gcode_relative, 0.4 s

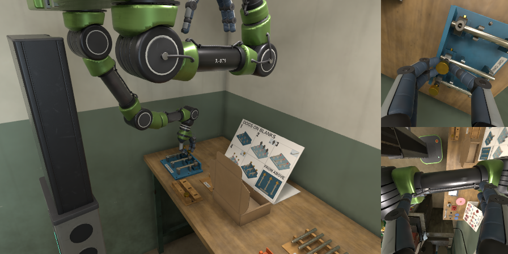R 260 -219 1630, 0 0 -100, 100 0 0, 126, tips 0 -75 146, 12 74 147, -12 74 147. L 573 298 943, 24 1 -97, -97 -8 -24, 17, tips 0 16 144, 12 -18 147, -12 -17 147. Base. Camera -189 -737 1642, 55 74 -39, 80 -60 0

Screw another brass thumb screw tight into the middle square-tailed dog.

T1 G91 G1 X0.2 Y0.3 Z0.0
T2 G91 G1 X1.3 Y2.2 Z-0.5 A-0.2 B-0.1 C-45.0 S2.1
